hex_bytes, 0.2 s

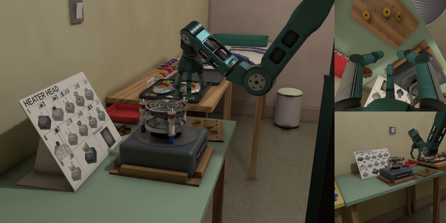R 84 364 1344, 0 100 -1, 0 -1 -100, 37, tips 0 -27 152, 23 13 153, -23 13 153. Base. Camera 517, 0 30 95, 100 -1 0

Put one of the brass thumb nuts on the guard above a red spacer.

87F6948DB80B8009D0C06800800800800800800800800800800800800
